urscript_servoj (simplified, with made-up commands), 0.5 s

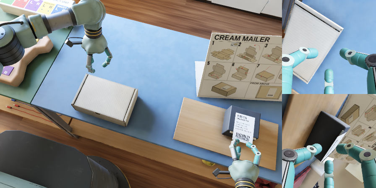R joints -22 39 37 93 93 -45 -30, 422 -601 92, 91 -1 -42, 42 0 91, 32, tips 0 -24 147, 20 12 146, -21 12 147. L joints 85 2 -94 46 139 -117 -38, 560 26 154, -28 1 -96, 51 85 -14, 46, tips 0 31 146, 27 -16 146, -27 -16 146. Torso joints 347. Base. Camera 166 -278 921, 39 11 -92, 29 -96 1
right: servoj([-0.3753, 0.6796, 0.6385, 1.6305, 1.6203, -0.7871, -0.5252])
right: rq_move(198)
right: set_thumb([0.000, -0.024, 0.147])
right: set_index([0.020, 0.012, 0.146])
right: set_middle([-0.021, 0.012, 0.147])
left: servoj([1.4793, 0.0324, -1.6385, 0.8071, 2.4259, -2.0418, -0.6628])
left: rq_move(173)
left: set_thumb([0.000, 0.031, 0.146])
left: set_index([0.027, -0.016, 0.146])
left: set_middle([-0.027, -0.016, 0.146])
set_torso([0.347])
set_base([0.000, 0.000, 0.0000])

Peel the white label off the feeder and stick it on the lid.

right: servoj([-0.2939, 0.6941, 0.5728, 1.5777, 1.5790, -0.7722, -0.5146])
right: set_thumb([0.000, -0.024, 0.146])
right: set_index([0.021, 0.012, 0.146])
left: servoj([1.4794, 0.0331, -1.6387, 0.8095, 2.4260, -2.0413, -0.6616])
set_base([0.000, 0.000, -0.0006])
